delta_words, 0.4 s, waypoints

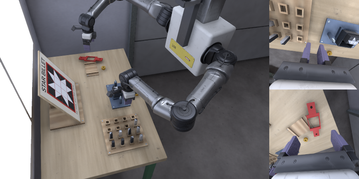R -237 895 1179, 0 100 0, 11 0 99, 94. L 23 926 747, 0 100 0, -28 0 96, 23. Camera 1034, 5 75 66, 100 -7 0

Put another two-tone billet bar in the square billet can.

R right 0 tipaway 0 L right 49 down 11 near 90 tipaway 0
